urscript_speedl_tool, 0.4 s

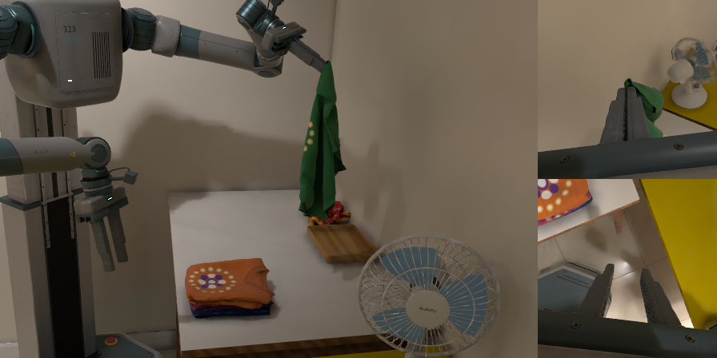R -324 578 1076, 21 97 -9, -32 -2 -95, 41. L 152 141 1363, 76 47 -45, -59 20 -78, 2. Base. Camera 1539, 2 32 95, 100 -5 0

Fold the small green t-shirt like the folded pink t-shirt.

speedl(in_tool([0.003, -0.002, 0.001, 0.01, 0.00, 0.00]), a=5) # right
rq_move(173) # right
speedl(in_tool([-0.001, -0.003, 0.004, 0.00, 0.00, 0.00]), a=5) # left
rq_move(255) # left
set_base([-0.026, -0.065, 0.138])
